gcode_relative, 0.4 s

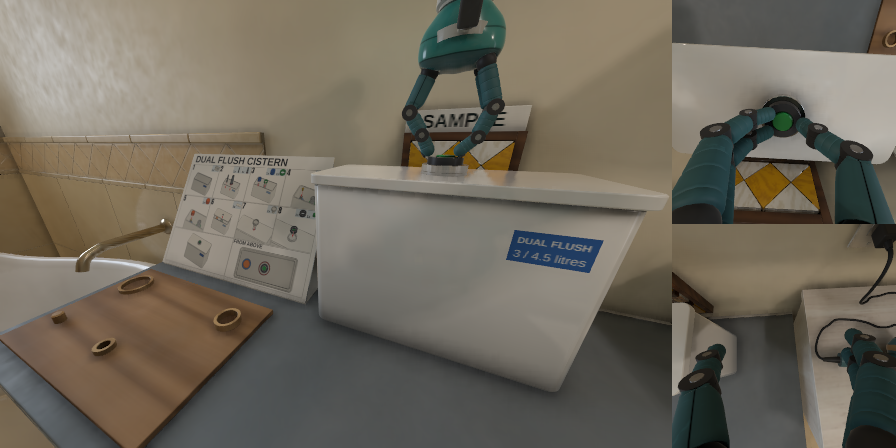R 515 -314 1110, 58 -8 -81, -5 -100 7, 126, tips 0 -75 145, 12 74 147, -12 74 146. L 547 25 1072, -2 -2 -100, 1 100 -2, 23, tips 0 22 145, 12 -18 146, -12 -19 146. Base. Head 23 20. Camera 194 36 1076, 87 37 -34, 39 -92 0

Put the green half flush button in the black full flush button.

T2 G91 G1 X0.2 Y0.2 Z6.7 A-0.6 B-1.4 C1.5 S25.8
T2 M100 (thumb) 0.0 -1.3 0.0
T2 M100 (middle) 0.0 -2.3 0.6
